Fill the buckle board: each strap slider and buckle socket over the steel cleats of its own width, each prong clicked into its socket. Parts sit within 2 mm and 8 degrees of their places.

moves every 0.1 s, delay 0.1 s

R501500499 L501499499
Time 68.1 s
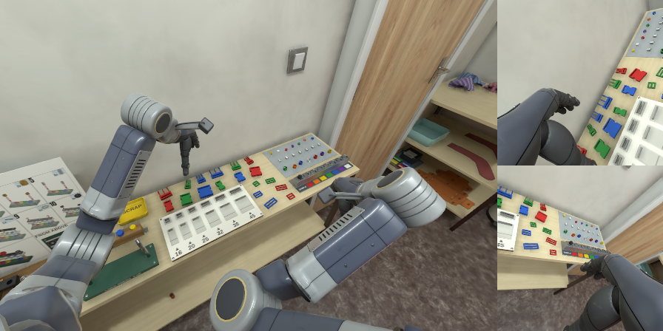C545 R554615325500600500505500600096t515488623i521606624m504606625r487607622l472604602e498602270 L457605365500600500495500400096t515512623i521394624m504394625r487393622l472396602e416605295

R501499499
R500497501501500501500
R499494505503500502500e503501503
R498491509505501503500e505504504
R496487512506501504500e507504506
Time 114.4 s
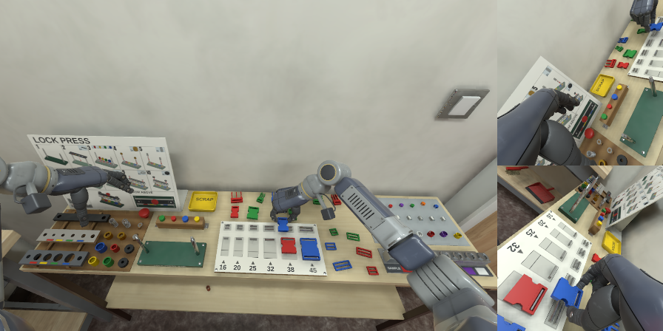C545 R524654342500600500400500505016t516525624i516568625m507545563r490542556l478542551e590611278 L412609327500600500446500416096t515512623i521394624m504394625r487393622l472396602e392612253

R460505479500499501500
R468510483
R479512488
R489511493500500500500
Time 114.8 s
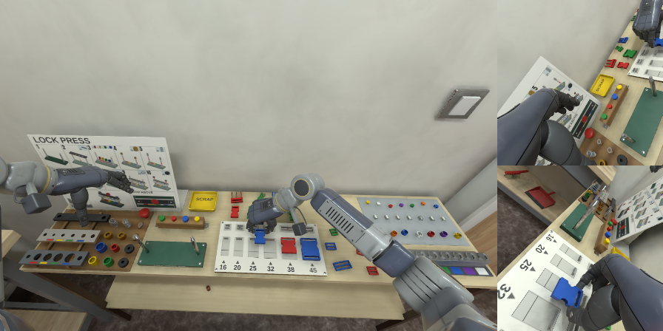C545 R506657333500600500400500504016t516525624i516568625m507545563r490542556l478542551e584614279 L412609327500600500446500416096t515512623i521394624m504394625r487393622l472396602e393612253

R496508496
R499503498
hold
R501499500
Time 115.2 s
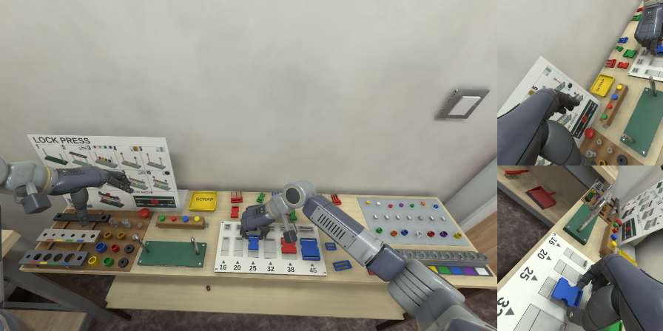C545 R503660331500600500400500504016t516525624i516568625m507545563r490542556l478542551e582616279 L412609327500600500446500416096t515512623i521394624m504394625r487393622l472396602e392612253

hold
R501500500
R501502500
R500504500500501500500
R500506499
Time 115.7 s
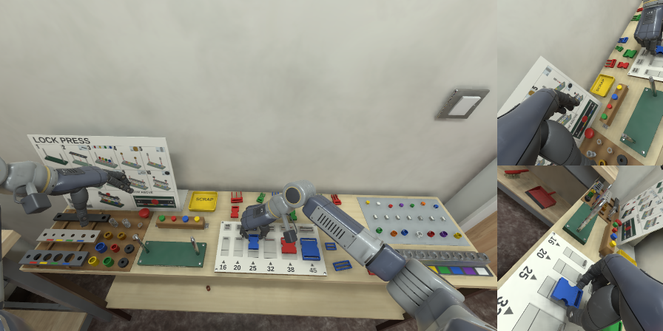C545 R503661332500600500400500504016t516525624i516568625m507545563r490542556l478542551e582616279 L412609327500600500446500416096t515512623i521394624m504394625r487393622l472396602e392612253

R501506499
R501505499
R501504499
hold
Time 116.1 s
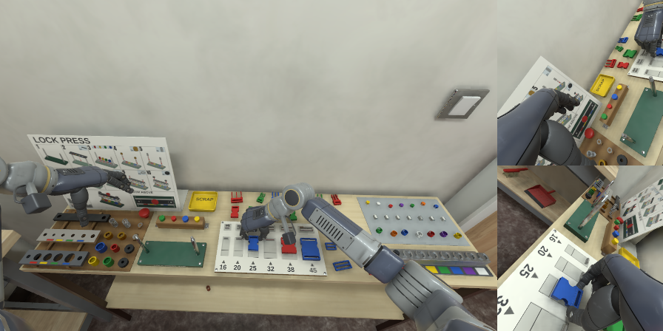C545 R503663332500600500400500505016t516525624i516568625m507545563r490542556l478542551e582616278 L412609327500600500446500416096t515512623i521394624m504394625r487393622l472396602e392612253

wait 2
Rt501507498i501493498
R500500499t499500500i500499500
Rt500498500i500501500
Rt500498500i500503500
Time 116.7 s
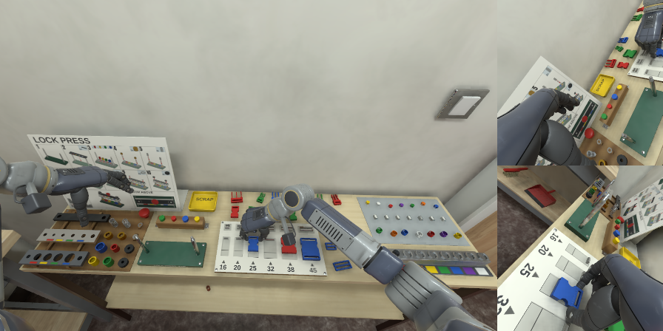C545 R503664332500600500400500505018t515524624i516569625m507545563r490542556l478542551e582617278 L412609327500600500446500416096t515512623i521394624m504394625r487393622l472396602e392612253

R501499499t500497500i500504500
R501497499t500493500i500508500m500499503r500499502l500499501
R501493499t500493500m500499506r500497503l500498504
R501489500m500500507r500499506l500499503e504494506
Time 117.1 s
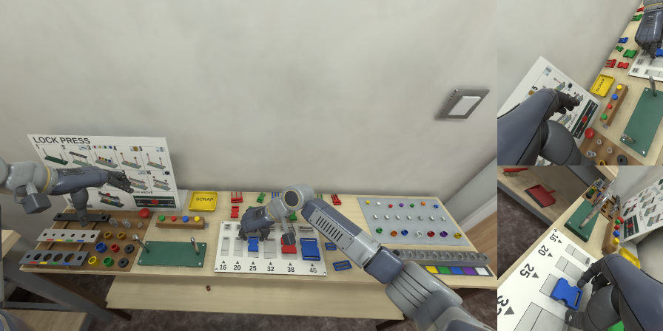C545 R503663332500600500400500505026t515519625i516575625m507544564r490542557l478541552e582617278 L412609327500600500446500416096t515512623i521394624m504394625r487393622l472396602e392612253

R501485507500501500500m500500506r500499504l501499505
R502484517500502500500m500500505r500500503l501499504
R501490529500503500500m500500504r500500502l501499504
R501496537500504500500r500500502l500500502
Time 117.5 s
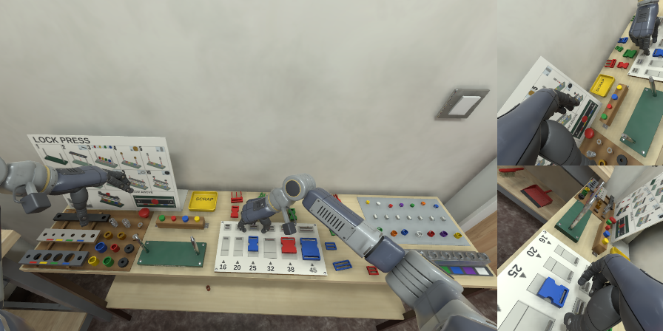C545 R503657337500600500400500507030t515515624i516578625m507544572r490540562l479539557e582613282 L412609327500600500446500416096t515512623i521394624m504394625r487393622l472396602e392612253

R502498541500504500500r500500502l500500502
R502500541501504500500r500500502l500500501
R502503534501504501500r500500502
R502506526501503501500
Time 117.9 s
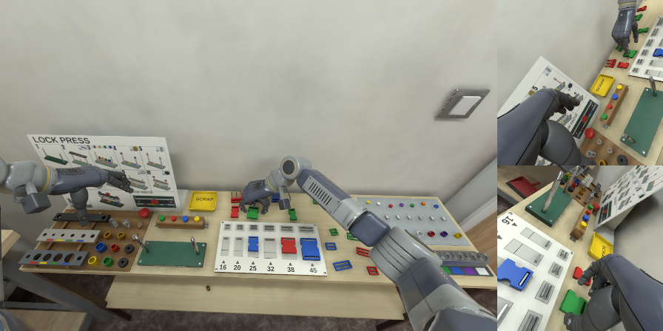C545 R504658357500600500401500514031t515515624i516578625m507544574r490540565l479539560e574606293 L412609326500600500446500416096t515512623i521394624m504394625r487393622l472396602e392612253

R501508517501502500500
R501507509
R501504503
hold
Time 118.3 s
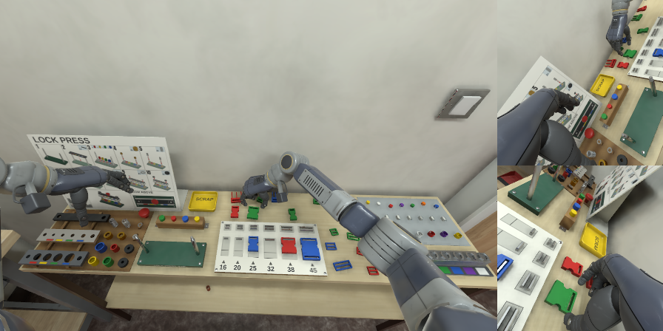C545 R504661362500600500401500515031t515515624i516578625m507544574r490540566l479539560e570604296 L412609326500600500446500416096t515512623i521394624m504394625r487393622l472396602e392612253

hold
hold
R501504499e500497502
R501508499
R502509499
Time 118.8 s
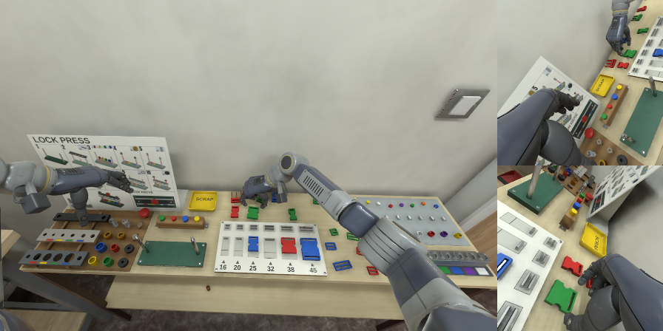C545 R504662362500600500401500515031t515515624i516578625m507544574r490540566l479539560e570604296 L412609326500600500446500416096t515512623i521394624m504394625r487393622l472396602e392612253

R501509499
R500507499
R500504499
hold
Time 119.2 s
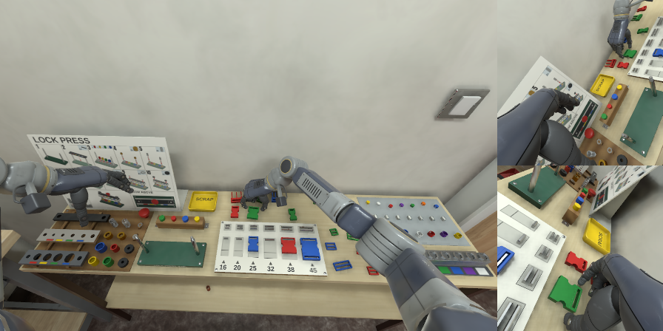C545 R504666362500600500401500516031t515515624i516578625m507544574r490540566l479539560e569605296 L412609326500600500446500416096t515512623i521394624m504394625r487393622l472396602e392612253

R501500498
hold
hold
Rt500505500i500496500
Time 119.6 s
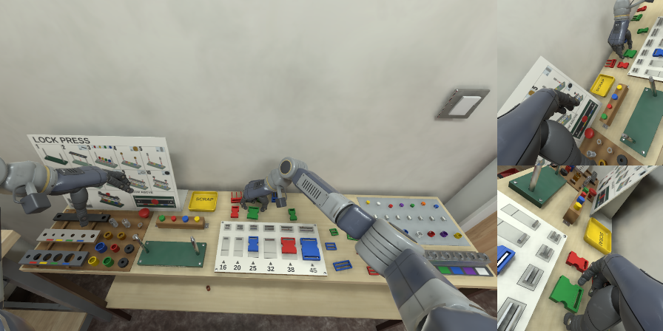C545 R504666362500600500401500516031t515515624i516578625m507544574r490540566l479539560e569605295 L412609326500600500446500416096t515512623i521394624m504394625r487393622l472396602e392612253

hold
Rt499505500i499495500
Rt499505500i499495500
Rt500504500i500495500
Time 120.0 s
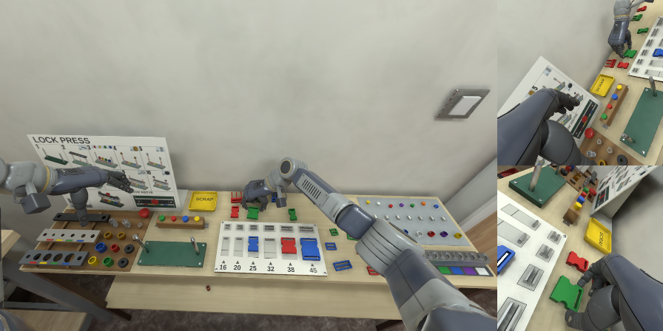C545 R504666362500600500401500516024t515520625i515573625m507544574r490540566l479539560e569605295 L412609326500600500446500416096t515512623i521394624m504394625r487393622l472396602e392612253

Rt501502499i501497499
Rt501507498i501492498m500500498r500500498l500500498
Rt501513497i501487497m500500497r500500497l501500497
Rt501515497m500500497
R501497499i502487497m500500497r500500497l501501497
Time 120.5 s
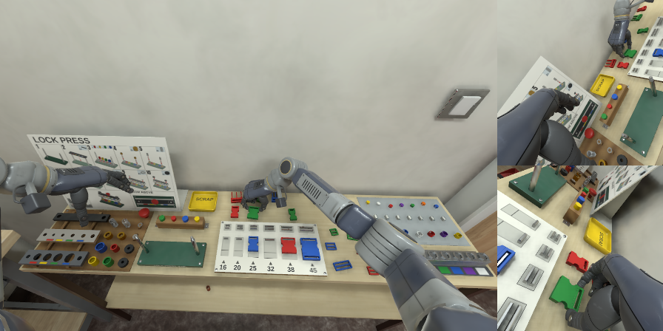C545 R504666362500600500401500515022t515521624i515571625m507544572r490540564l479539558e569605295 L412609326500600500446500416096t515512623i521394624m504394625r487393622l472396602e392612253

R501493499i502486497m500500497r500500497
R502487496m500500497l500500498
R504482491m500500497r500500497l500500498
R508481481500498500500
